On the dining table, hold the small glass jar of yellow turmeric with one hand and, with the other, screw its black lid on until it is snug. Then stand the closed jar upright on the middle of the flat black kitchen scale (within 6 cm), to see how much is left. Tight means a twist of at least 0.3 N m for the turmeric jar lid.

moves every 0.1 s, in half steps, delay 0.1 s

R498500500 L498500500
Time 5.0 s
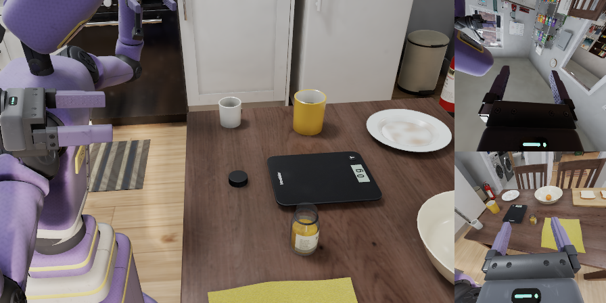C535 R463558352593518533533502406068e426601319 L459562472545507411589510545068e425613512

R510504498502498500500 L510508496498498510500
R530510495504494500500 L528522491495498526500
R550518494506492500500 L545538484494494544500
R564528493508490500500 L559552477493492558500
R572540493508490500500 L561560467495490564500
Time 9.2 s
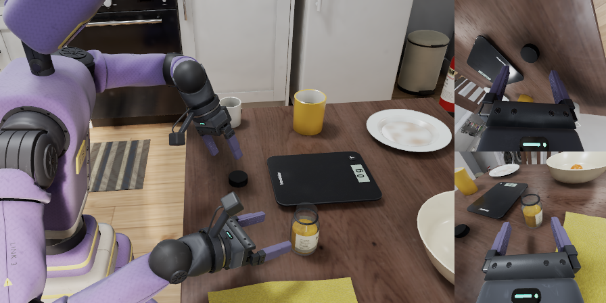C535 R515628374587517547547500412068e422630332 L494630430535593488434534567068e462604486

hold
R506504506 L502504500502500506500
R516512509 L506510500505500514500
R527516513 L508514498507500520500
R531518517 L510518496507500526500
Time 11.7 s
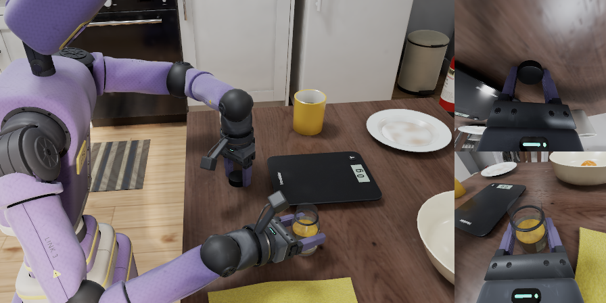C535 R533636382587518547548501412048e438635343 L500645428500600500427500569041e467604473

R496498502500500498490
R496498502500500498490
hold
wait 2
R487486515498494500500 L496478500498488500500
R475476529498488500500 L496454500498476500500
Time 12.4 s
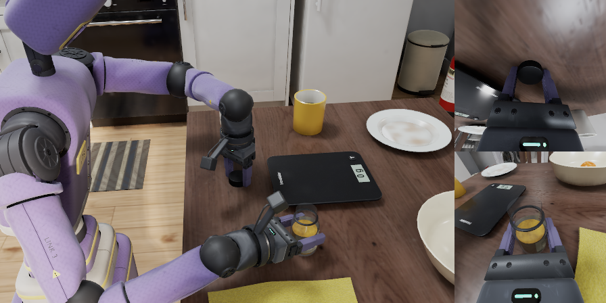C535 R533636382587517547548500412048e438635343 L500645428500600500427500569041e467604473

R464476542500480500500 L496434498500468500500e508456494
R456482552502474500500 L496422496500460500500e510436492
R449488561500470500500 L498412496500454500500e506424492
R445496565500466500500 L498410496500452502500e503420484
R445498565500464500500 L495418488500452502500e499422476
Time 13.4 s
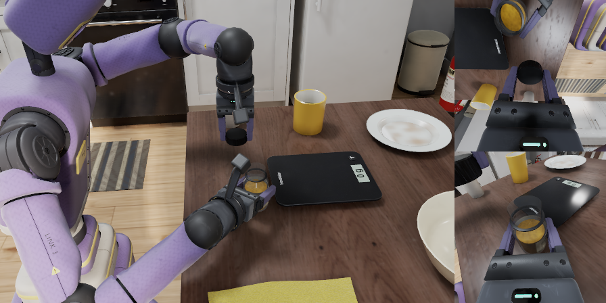C535 R510632410553518583584500446048e439631339 L500612419500600500400500502041e468576465

R466498538500480500500 L495518488500492500500
R471498529500484500500 L496516498
R479496521500488500500
R487496515500492500500
R492498508500496500500
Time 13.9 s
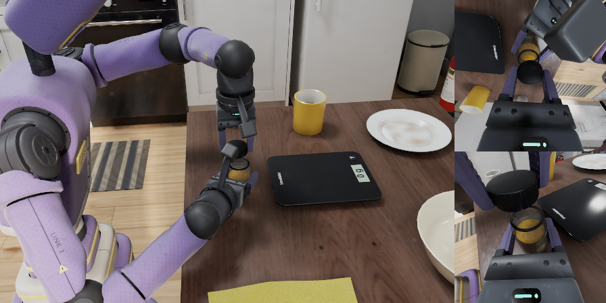C535 R502632419538518591592500461048e440632341 L499616416500600500400500494041e469578462

R494498504
hold
hold
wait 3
L496500502
L496504502
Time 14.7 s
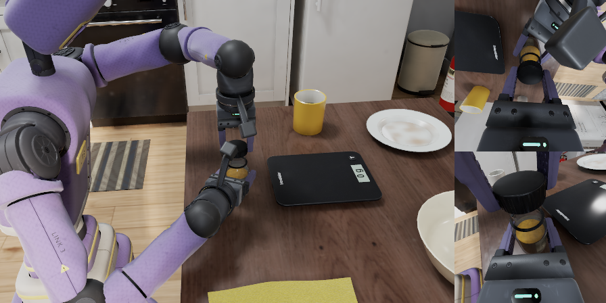C535 R501632420536518591593500463048e441632341 L499616416500600500400500494041e469578462

L496506502500504500500
L498508502500508500500
L498508502500512500500
L496510502500512500500
L496510502498512498500
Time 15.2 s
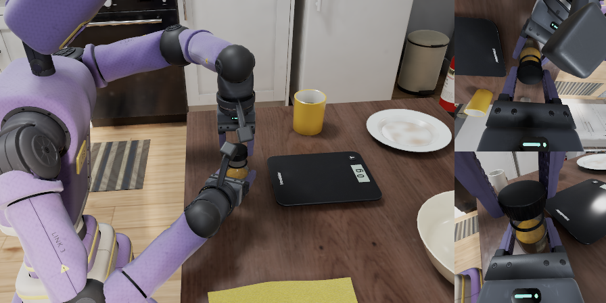C535 R501632420536518591593500463048e441632341 L499618416500600501400500501041e469579462

L496508502498514498500
L496508502500514500500
L496510502500512500500
R498498502502500500500 L496508502500510500500
R498496502500500500500 L496498502500498500500
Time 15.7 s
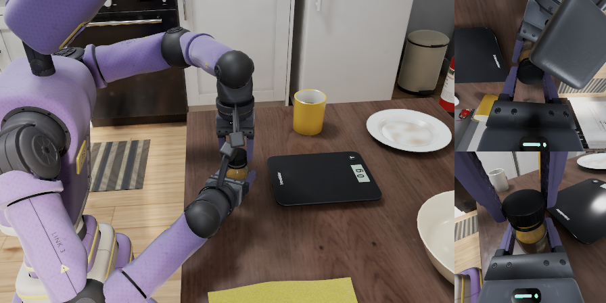C535 R501632420536518591593500463048e441632341 L499621416500600500401500513041e469581463

hold
hold
hold
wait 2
L496500502500524500500
L496500502500552500500
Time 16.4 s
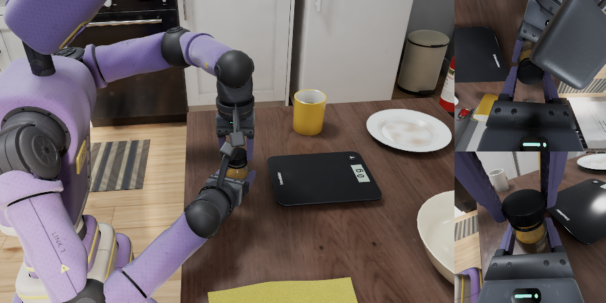C535 R501632420536518591593500463048e441632341 L499621416500600500401500514041e469581463

L496500502500574500500
L496500502500590500500
L496500502500598500500
L496500502500600500500
L496500502500598500500
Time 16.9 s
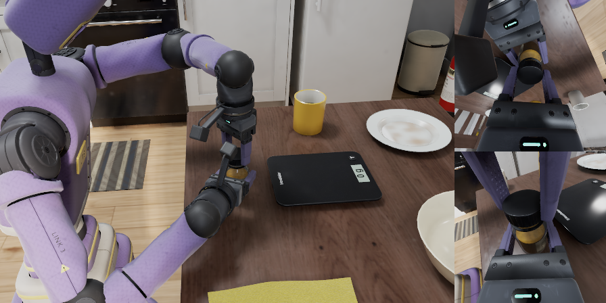C535 R501632420536518591593500463048e441632341 L499621416500600500440500580041e469581463

R496498502 L496502502500598500500
L496500504500600500500
L496500504500600500500
L496500504500598500500
L496500504500598500500
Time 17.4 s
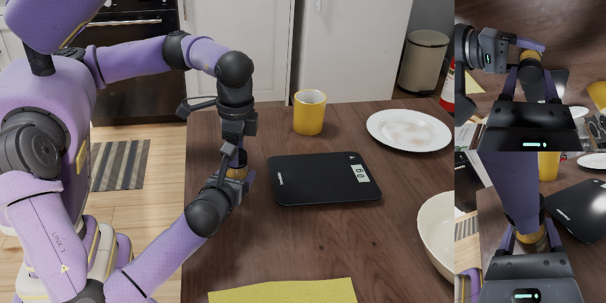C535 R501632420536518591593500463048e441632341 L499621416500600500521500598041e469582463

L498500504500600500500
L498500502502600500500
L498500502502598500500
L498500502500598500500
L498500504500598500500
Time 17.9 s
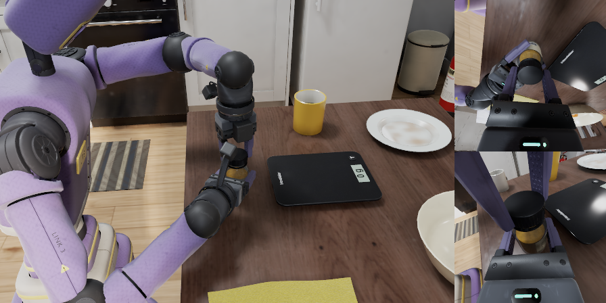C535 R501632420536518591593500463048e441632341 L499621416500600500595500531041e469583463

L498500504500600500500
L498500502500600500500
L498500502500598500500
L498500502500598498500
L498500502500600498500
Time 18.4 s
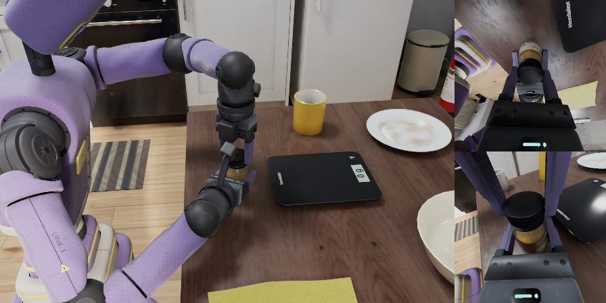C535 R501632420536518591593500463048e441632341 L500621416500600500586500449041e470584463

L498500502502598500500
L498500502502596500500
L498500502500584500500
L498500502500570500500
L498500502500554498500
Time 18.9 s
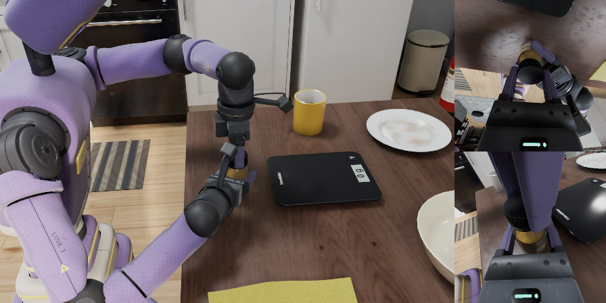C535 R501632420537518591593501462048e441632341 L500622416500600500508500400041e470584463

L496500502502538500500
L496500502502522500500
hold
hold
L496498502500504500527
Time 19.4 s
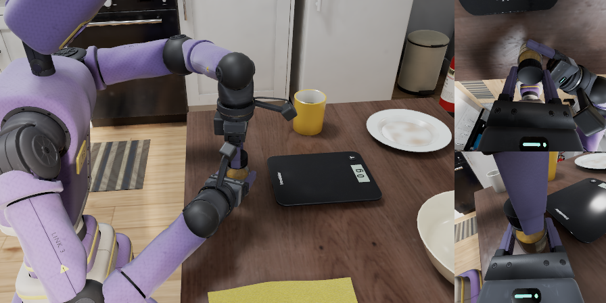C535 R501632420538518591592500461048e440632341 L500622416500600500487500401041e470584462

hold
hold
hold
hold
hold
L498496502
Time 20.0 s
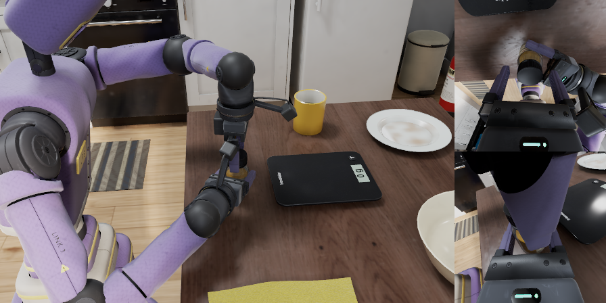C535 R501632420536518591593500463048e441632341 L500622416500600500485500401068e470584462

L496478502
L494456506e496468496
L491440520500500494500e491454512
R500496502 L484434541502500490500e484450537
R514484505500502500500 L473450567501500488500e477460567
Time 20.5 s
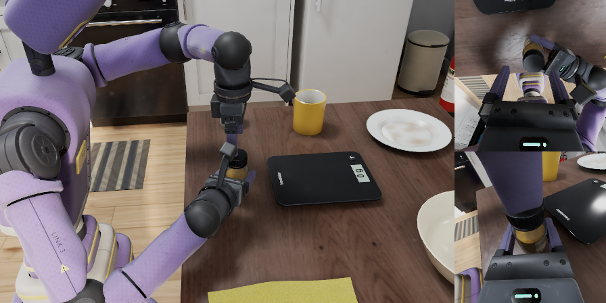C535 R501632420536518591593500463048e440632341 L499611419503600500485501401068e468578464

R530470509500506500500 L466466588503500484500
R551464514500508498500 L465474596503500480500
R569464515500512500500 L465476598503500480500
R585474518500518500500 L464478594503500482500
R595488520500520498500 L464478590505500482500
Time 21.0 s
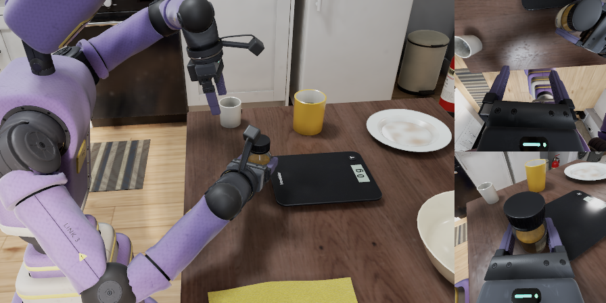C535 R512626422541518589591500458048e449630347 L491603440519598502485505401068e459572488

R591494518500520498500 L468480582505500484500
R579498514498520500500 L471482573503500488500
R567504511498516500500 L477484561504500490500
R554512507500514500500 L480486549504498490500
R534522504 L484490537502498492500
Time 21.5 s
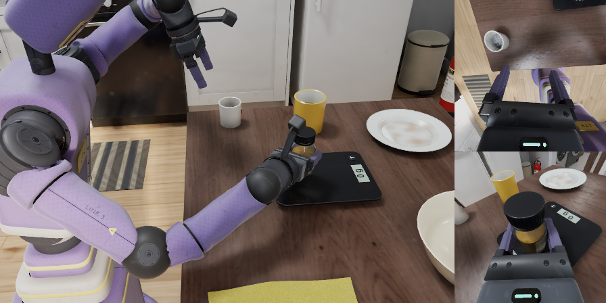C535 R538625428556518581582500443048e461626361 L484598463534594505486510402068e444574505

R514528499500506498500 L487492525502500494500
R502524498 L493494512
R498516498
hold
R496502498 L498500498
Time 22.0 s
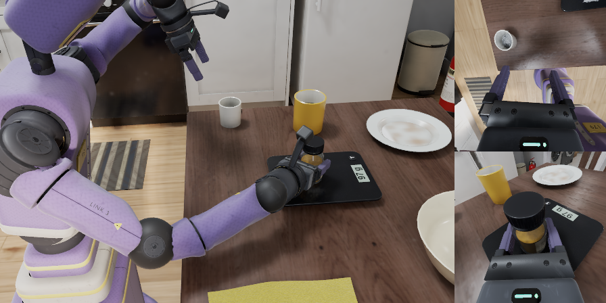C535 R542631428559518579580500440048e462627367 L482596468538592505486511402068e438576509

hold
hold
hold
hold
L498498496
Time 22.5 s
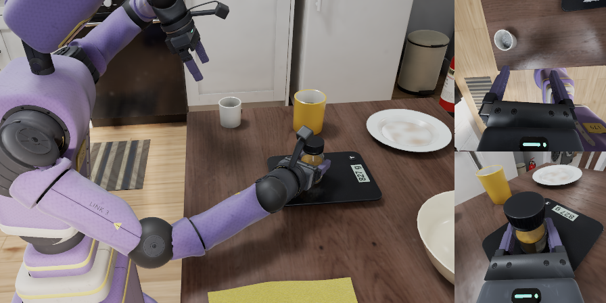C535 R542631428559518579580500440048e462627367 L482597468538593505487511402068e439576509

L498498494
hold
hold
hold
R496496498500500500500
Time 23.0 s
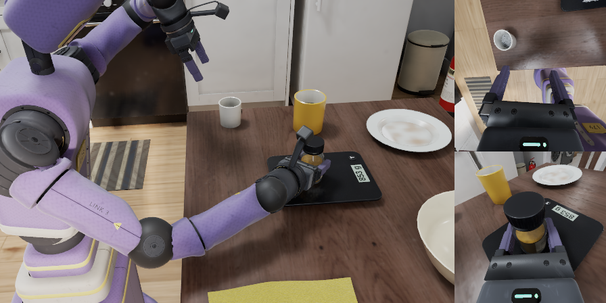C535 R542631428559518579580500440048e462627367 L482597467538593506487511402068e439576509

hold
hold
hold
R496498498500500500520
L498498498
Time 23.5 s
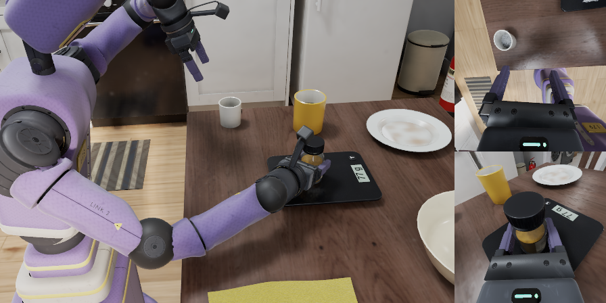C535 R542631428559518579580500440048e462627367 L482597467538593506487511402068e439576509

hold
hold
hold
hold
R492496492
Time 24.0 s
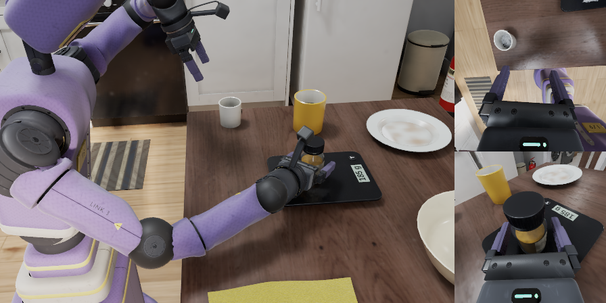C535 R542631428559518579580500440068e462627367 L482597467538593506487511402068e439576509

R481494477
R468490459498500500500
R457484444498500502500
R455478438492498506500
R459470438483498513500
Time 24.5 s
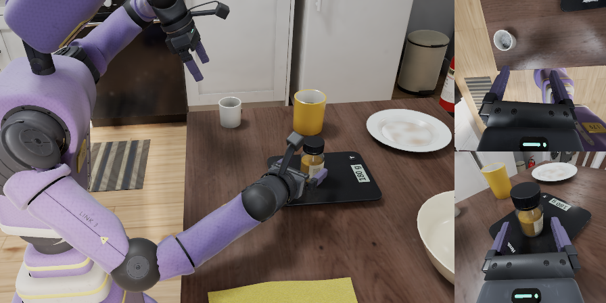C535 R535629418559520578580500440068e458628357 L482597467538593505486511402068e439576509

R463466442477500517500
R469466445475500519500
R474468451475500519500
R476470457477500517500
R480474463479500515500
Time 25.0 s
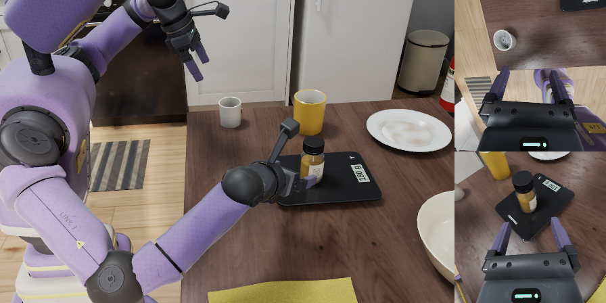C535 R526621403554546571580500440068e455618341 L482597467538593506487511402068e439576509

R482478469483498515500
R485480475485498513500
R487484479488500509500
R491488484492500504500
hold
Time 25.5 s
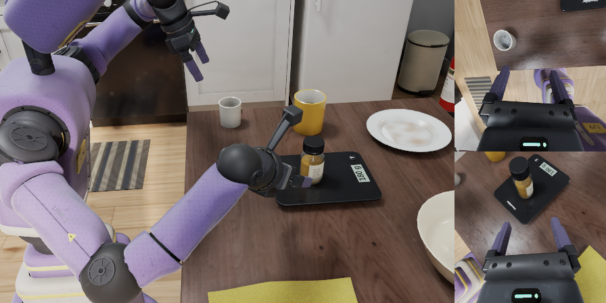C535 R523616396547561564580500440068e456610338 L482597467538593506487511402068e439576509

hold
hold
hold
R496498500
hold
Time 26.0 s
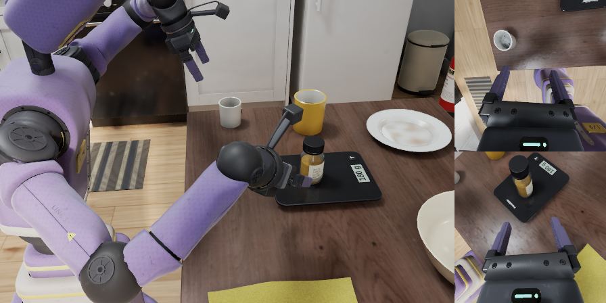C535 R523616396547561563580500441068e457609338 L482597467538593506487511402068e439576509

hold
hold
hold
hold
hold
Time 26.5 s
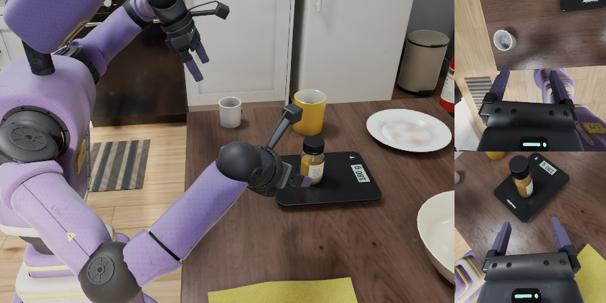C535 R522615396547561563580500441068e456609338 L482597467538593506487511402068e439576509

done
